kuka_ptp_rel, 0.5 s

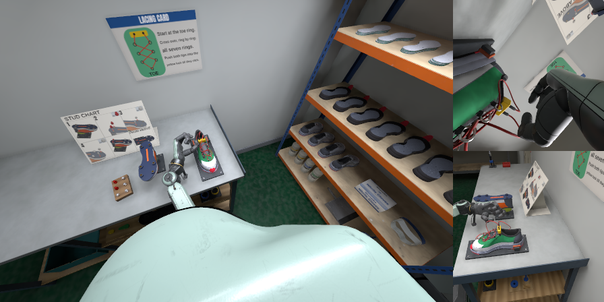R joints -6 5 89 -99 -45 3, 668 -151 179, 22 -96 14, 97 24 10, 12, tips 22 34 129, 23 78 130, 8 52 90, -13 48 80. Torso joints 712. Base. Camera 94 -35 822, 51 -28 -81, -48 -88 0

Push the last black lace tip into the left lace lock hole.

PTP_REL {A1 -6.62, A2 -0.68, A3 15.34, A4 11.94, A5 -5.81, A6 -20.02}
GRIP(11.9)
